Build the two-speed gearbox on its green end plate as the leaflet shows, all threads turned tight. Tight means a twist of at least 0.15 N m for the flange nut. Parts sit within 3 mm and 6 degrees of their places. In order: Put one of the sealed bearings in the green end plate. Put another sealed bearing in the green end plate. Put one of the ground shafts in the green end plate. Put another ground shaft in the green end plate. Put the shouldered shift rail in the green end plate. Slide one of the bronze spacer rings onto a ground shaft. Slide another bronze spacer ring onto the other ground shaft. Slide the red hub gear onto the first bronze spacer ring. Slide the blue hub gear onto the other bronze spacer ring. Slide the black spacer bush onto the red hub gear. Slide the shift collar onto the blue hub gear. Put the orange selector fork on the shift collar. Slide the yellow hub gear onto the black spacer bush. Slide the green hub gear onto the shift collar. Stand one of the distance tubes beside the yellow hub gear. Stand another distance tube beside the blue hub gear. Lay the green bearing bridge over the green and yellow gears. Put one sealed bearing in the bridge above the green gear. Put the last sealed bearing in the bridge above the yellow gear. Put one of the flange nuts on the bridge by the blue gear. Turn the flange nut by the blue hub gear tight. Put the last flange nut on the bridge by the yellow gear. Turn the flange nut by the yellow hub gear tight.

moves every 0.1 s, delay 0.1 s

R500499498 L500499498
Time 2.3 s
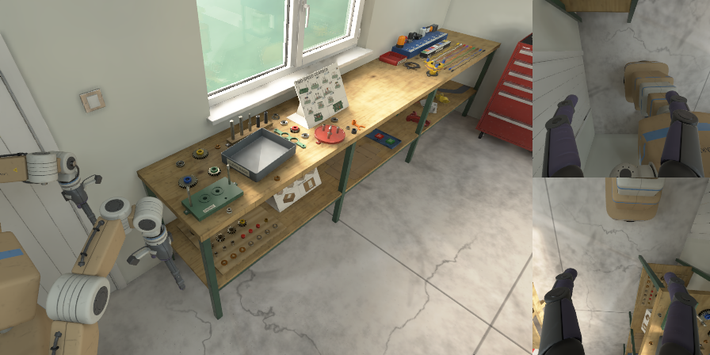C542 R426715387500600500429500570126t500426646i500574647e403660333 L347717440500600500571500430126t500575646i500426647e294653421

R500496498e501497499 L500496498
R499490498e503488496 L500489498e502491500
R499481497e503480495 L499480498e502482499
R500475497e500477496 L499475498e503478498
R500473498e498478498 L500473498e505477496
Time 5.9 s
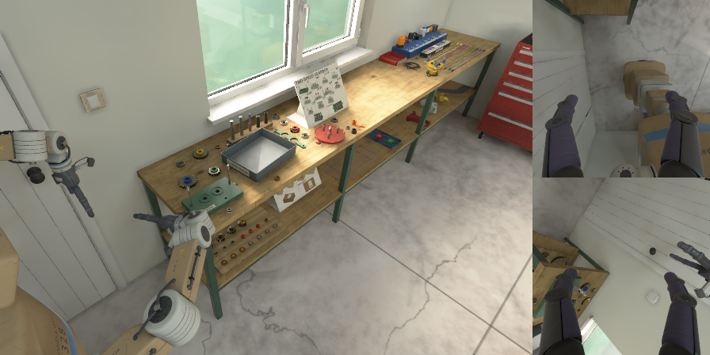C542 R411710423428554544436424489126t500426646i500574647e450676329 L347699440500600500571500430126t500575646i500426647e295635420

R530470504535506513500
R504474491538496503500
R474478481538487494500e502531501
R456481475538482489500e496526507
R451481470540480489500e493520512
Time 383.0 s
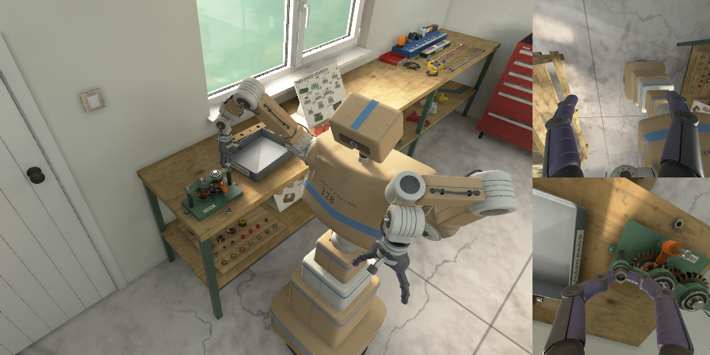C542 R453752554500600500447501415012t500485645i500513644e484644522 L572699368500600500432500573126t500575646i500426647e625635384

R501500500499551500500
R501500500500545501500
R501500500500537501500
R501500500500522500500
hold
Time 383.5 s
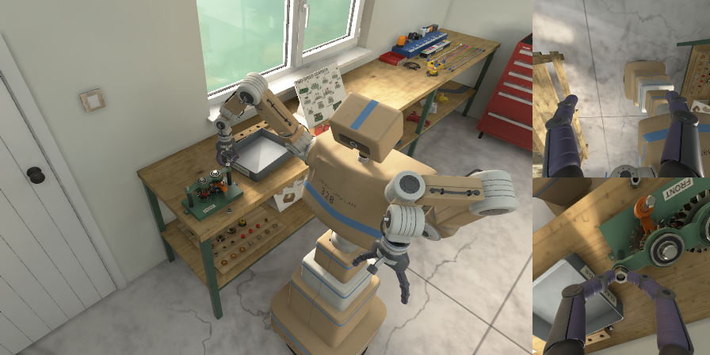C542 R453752554500600500401500485012t500485645i500513644e486642526 L572699368500600500432500573126t500575646i500426647e625635384

hold
Rt500522489i500466479
Rt500508497i500487495
Rt500499500i500501500
Rt500497500i500503500
Rt500497500
hold
R501498500500498500500i500501500
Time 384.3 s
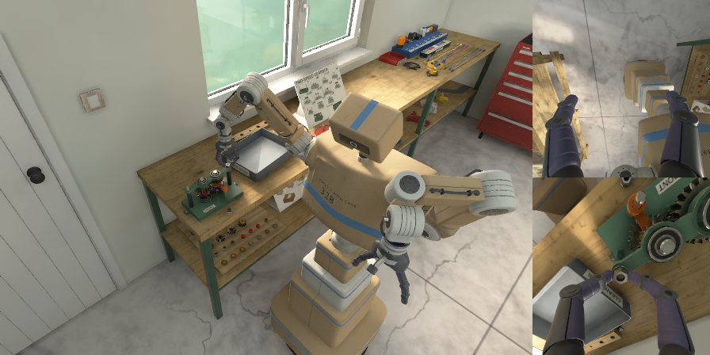C542 R453753554501600500400501491018t500481645i500516644e486642526 L572699368500600500432500573126t500575646i500426647e625635384

R502498500500486500500i500502501
R502498500500472500500t500498500i500503501
R502498500500459500500t500498501i500504502e497502496
R501498500499452500500t500498501i500504501
R501498501499448500500t500498501i500503501
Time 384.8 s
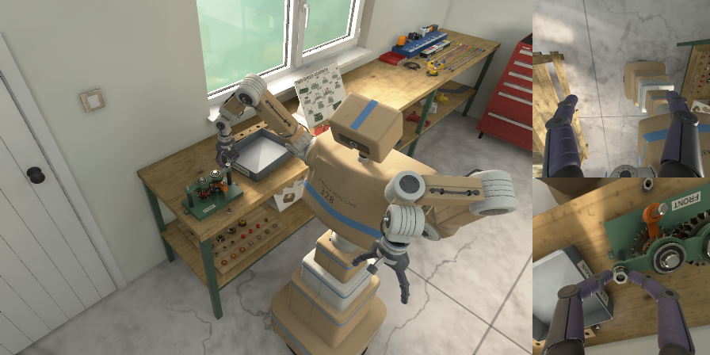C542 R453753554501600500411501454023t500479645i500519645e485643525 L572699368500600500432500573126t500575646i500426647e625635384

R501498501500448500500
R501498500500448500500
R502498499500447500500
R502498500500448500500e496504493
R502499500500448500500
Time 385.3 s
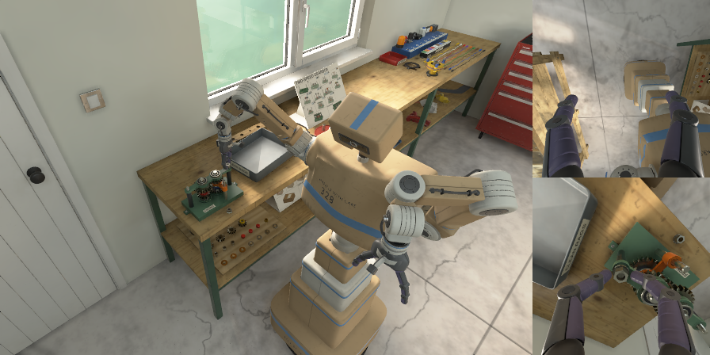C542 R453753554501600500490500401027t500478646i500521646e482645520 L572699368500600500432500573126t500575646i500426647e625635384

R502499500499448500500
R501498500499447500500
R501498500500447500500
R502498501500447501500e496505493
R502498500500447501500
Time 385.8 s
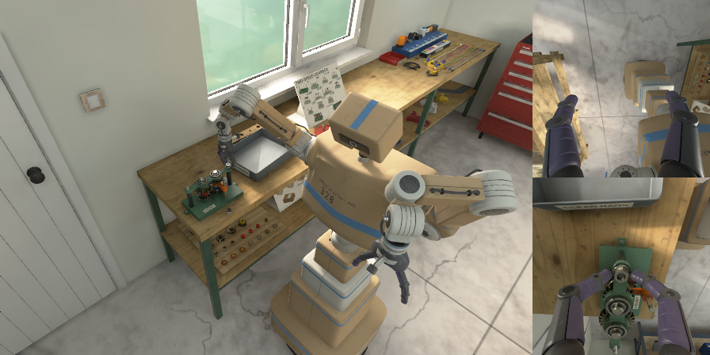C542 R453753554501600500577499436027t500478646i500521646e479648516 L572699368500600500432500573126t500575646i500426647e625635384

R502498500500447500500
R501498500500448500500
R501498500500449500500e496506495
R502498500500448500500
R502498500500448500500
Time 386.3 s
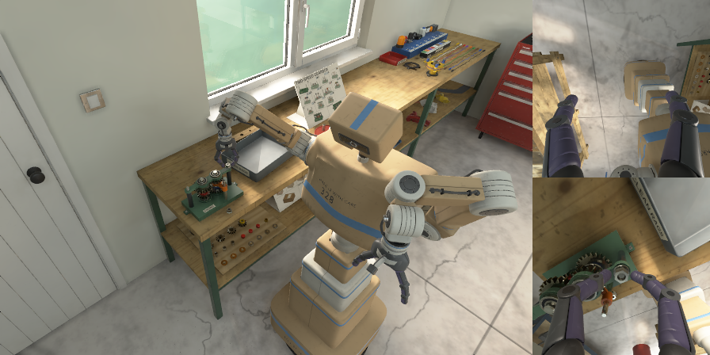C542 R453752554500600500595500530027t500478646i500521646e477652512 L572699368500600500432500573126t500575646i500426647e625635384

R502499500500447500500
R501499500499447500500e496506497
R501498501499446500500
R502498501500448500500
R502498500500447500500
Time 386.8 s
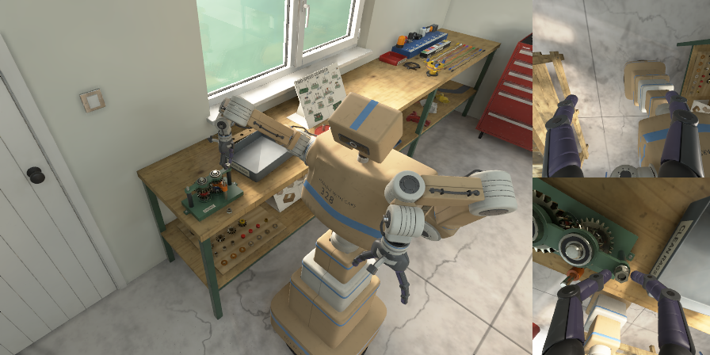C542 R453752554500600500527500596027t500478646i500521646e474655510 L572699368500600500432500573126t500575646i500426647e625635384

R502498499500449500500e497506496
R501499500500456500500
R501499501500464500500
R501498500500479500500
hold
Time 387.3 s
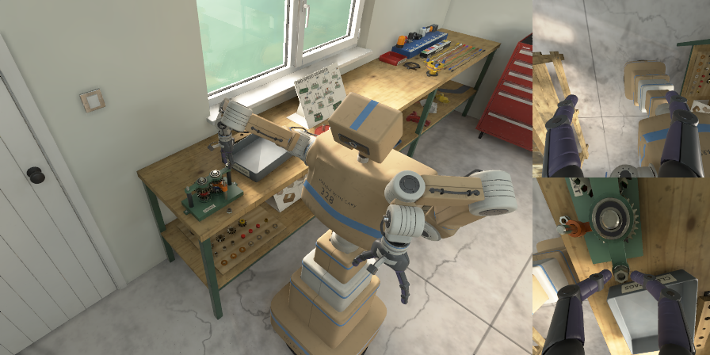C542 R453752554500600500444500583027t500478646i500521646e472659508 L572699368500600500432500573126t500575646i500426647e625635384

R502498500
hold
Rt500505500i500496500
hold
Rt500505500i500496500
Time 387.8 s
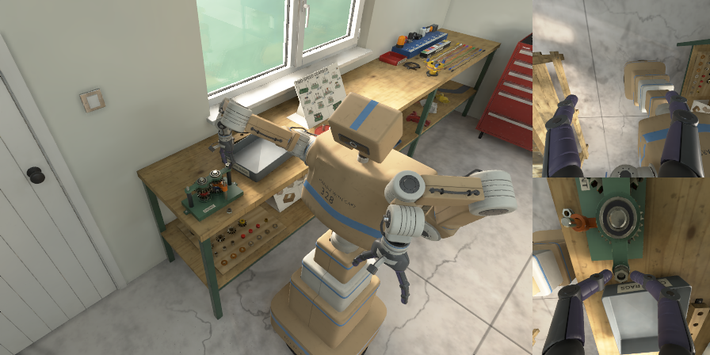C542 R453752554500600500439500580026t500478646i500521646e472659508 L572699368500600500432500573126t500575646i500426647e625635384

Rt500505500i500495500
Rt500504500
Rt500501500i500499500
Rt500513494i500482492
Rt500524487i500466480
R501499500500502500500t500530482i500459472
R501498500500514500500t500530482i500458472
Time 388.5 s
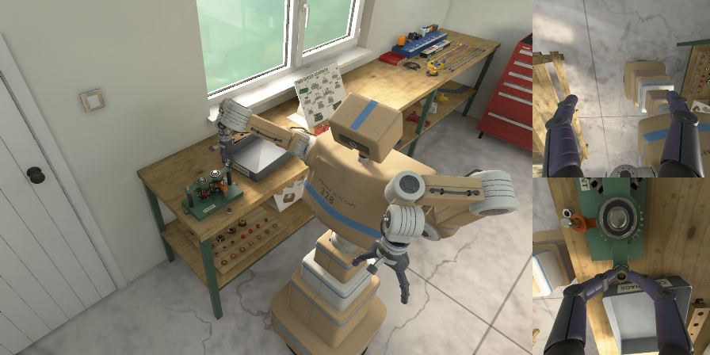C542 R453752554500600500440500580013t500485645i500515646e472659508 L572699368500600500432500573126t500575646i500426647e625635384

R501498500500528500500t500531482i500458471
R501498500500541501500t500530481
R502498500500549501500i500457470e505491505
R502498500500551500500
R501498501500553500500
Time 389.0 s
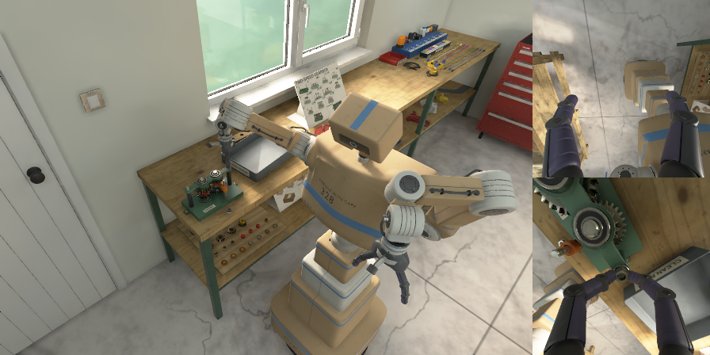C542 R453752554500600500493500600012t500486645i500515645e474657509 L572699368500600500432500573126t500575646i500426647e625635384

R502498501500552500500
R502498500500553501500e506491506
R502498500500553501500
R502498500500553500500
R502498500500554500500
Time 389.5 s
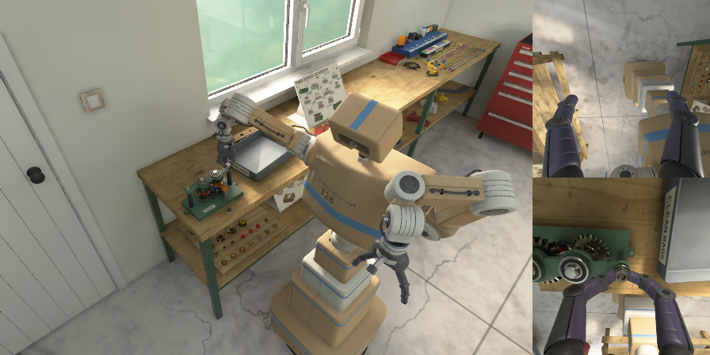C542 R453752554500600500579500561012t500486645i500514645e476653511 L572699368500600500432500573126t500575646i500426647e625635384

R502498500500553500500
R502498500500552501500e506492507
R502498500500552501500
R502498500500552500500
R502498500500553500500
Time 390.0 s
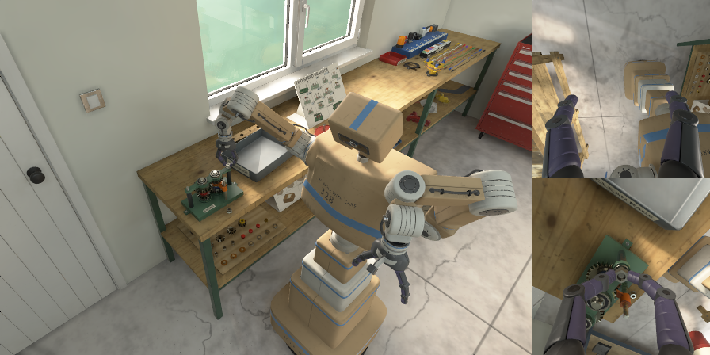C542 R453752554500600500594500466012t500486645i500514645e479649515 L572699368500600500432500573126t500575646i500426647e625635384

R502498500500553500500e506494507
R502498500500553500500
R502498500501553500500
R502498500501553500500
R502498500500553500500e506494509
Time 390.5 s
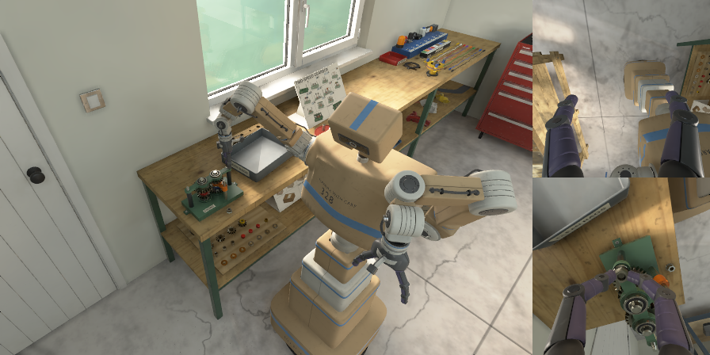C542 R453753554501600500523500403012t500486645i500514645e481646519 L572699368500600500432500573126t500575646i500426647e625635384

R502498500500553500500
R502498500500552500500
R502498500501552500500
R502498500501552500500
R502498500501552500500e505495509
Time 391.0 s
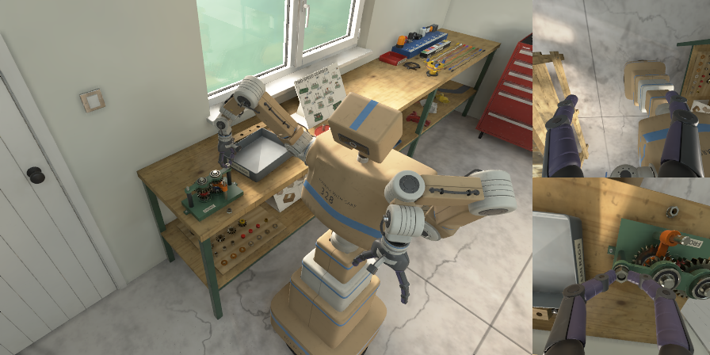C542 R453753554501600500431500427012t500486645i500514645e484644523 L572699368500600500432500573126t500575646i500426647e625635384

R502498500500545500500
R501498500500536500500
R501498500500520500500
R501498500500507500500
hold
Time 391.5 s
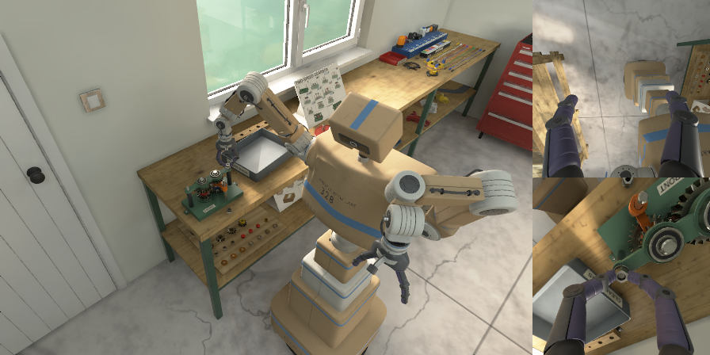C542 R453753554500600500400500491012t500486645i500514645e486642527 L572699368500600500432500573126t500575646i500426647e625635384

hold
Rt500516492i500476488
Rt500501500i500499500
Rt500498500i500502500
Rt500496500i500504500
hold
Ri500502500
Rt500498500i500502500
Rt500498501i500502501
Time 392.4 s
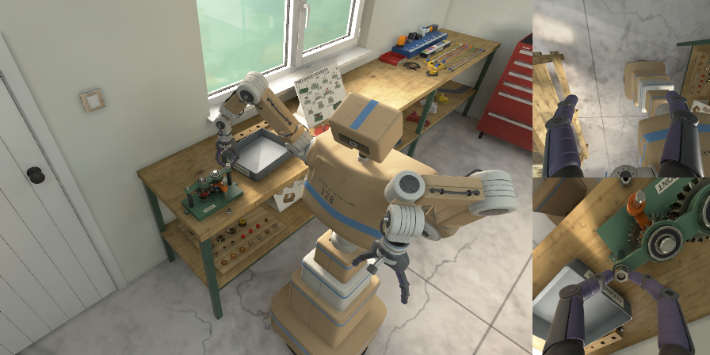C542 R453753554501600500400501492021t500481645i500519646e486642527 L572699368500600500432500573126t500575646i500426647e625635384

R502498500500493500500t500497501i500503501
R502498500500479500500
R502498500500465501500
R501499500500455501500
R501499500500451500500
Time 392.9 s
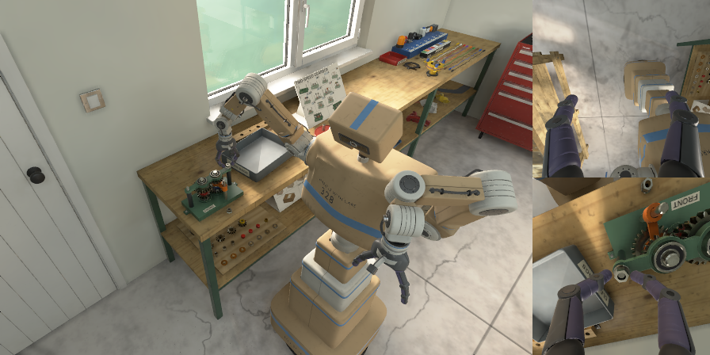C542 R453752554500600500410500455027t500478646i500521646e486642525 L572699368500600500432500573126t500575646i500426647e625635384

R502498500500449500500e496504493
R502498500500448500500
R502498500500449500500
R501498500500448500500
R501499500500447500500e495505493
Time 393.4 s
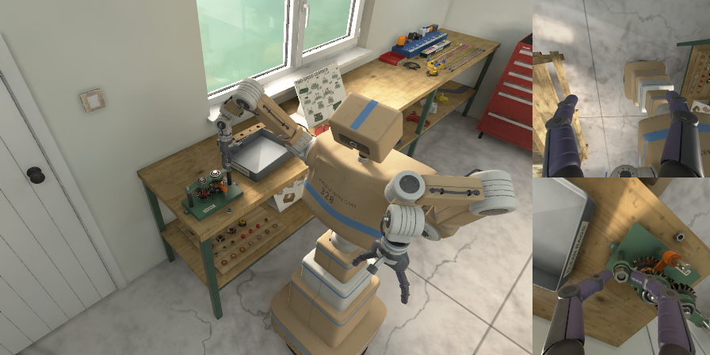C542 R453752554500600500486500401027t500478646i500521646e483645521 L572699368500600500432500573126t500575646i500426647e625635384

R501499500500449500500
R501498500500449500500
R502498500500448500500
R502498500500448500500
R501499500500449500500e496505495
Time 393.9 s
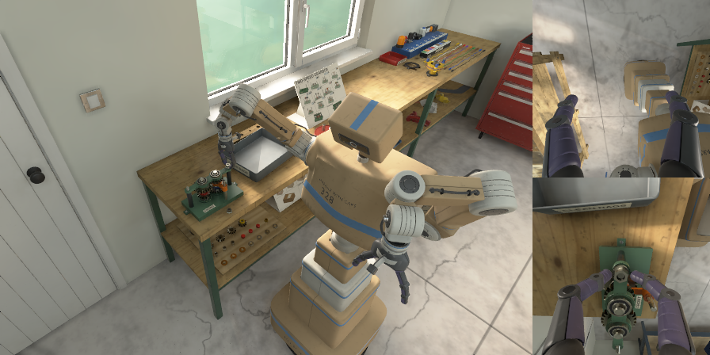C542 R453752554501600500574500433027t500478646i500521646e480648516 L572699368500600500432500573126t500575646i500426647e625635384

R501499500500448500500
R502498500500448500500
R501498500500449500500
R501499500499448500500
R502499500499448500500
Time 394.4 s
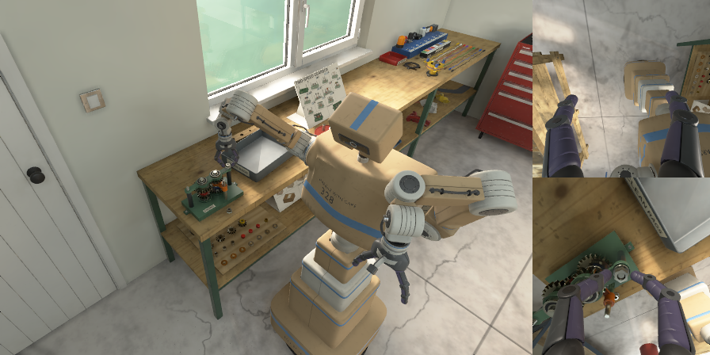C542 R453752554501600500597499524027t500478646i500521646e477651513 L572699368500600500432500573126t500575646i500426647e625635384

R502498500500448500500e496506496
R501498500500448500500
R501498500500448500500
R502499500499448500500
R502499500499448500500e496506497
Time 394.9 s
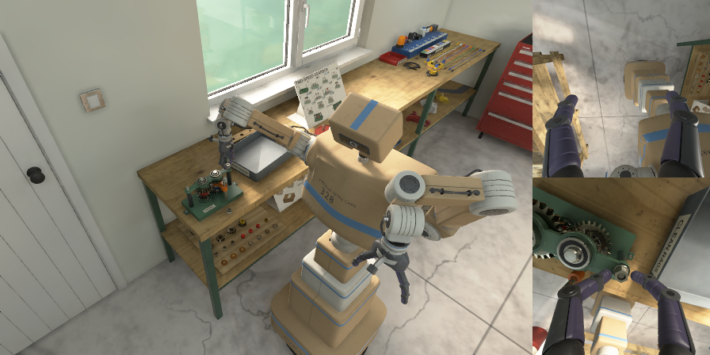C542 R453752554501600500535499594027t500478646i500521646e475655510 L572699368500600500432500573126t500575646i500426647e625635384

R502498501500448500500
R501498501500453500500
R501499500500460500500
R501499500500472500500
R502498500499487500500
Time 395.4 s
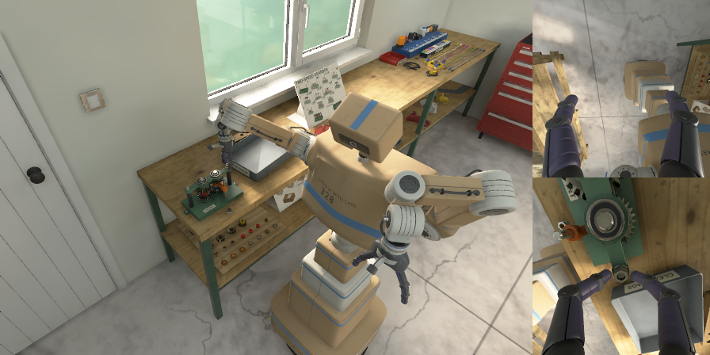C542 R453753554501600501452500588027t500478646i500521646e472659508 L572699368500600500432500573126t500575646i500426647e625635384

R502498500
hold
hold
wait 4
Rt500505500i500495500
hold
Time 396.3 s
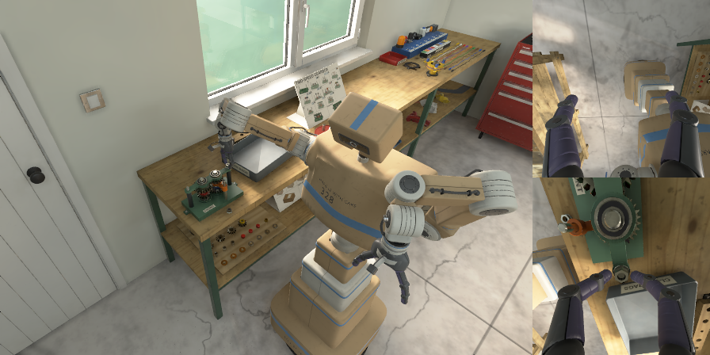C542 R453752554501600500447501585027t500478646i500521646e472660508 L572699368500600500432500573126t500575646i500426647e625635384

Rt500505500
Rt500505500i500495500
Rt500506498i500492497
Rt500518492i500473487
Rt500529483i500459473
Rt500531481i500457470
R502498499500508501500t500532481i500456469
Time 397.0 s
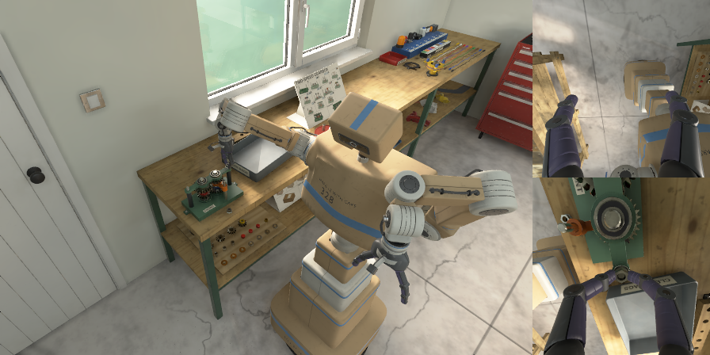C542 R453753554501600500447501585013t500486645i500515646e472660508 L572699368500600500432500573126t500575646i500426647e625635384

R501498499500521501500t500531481e504494500
R501498500500534500500
R501498500500544500500
R501498500500551500500
R502498500500552500500e505491505
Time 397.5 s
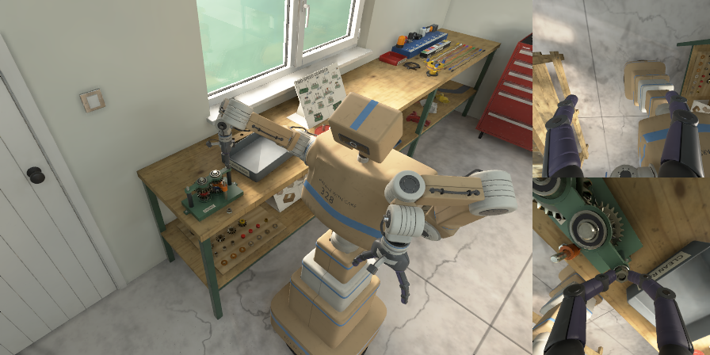C542 R453753554500600501501499600012t500486645i500515646e473657508 L572699368500600500432500573126t500575646i500426647e625635384

R502498500499551500500
R502498500499551501500
R502498500500552501500
R502498500500552500500
R502498500500551500500e506492506
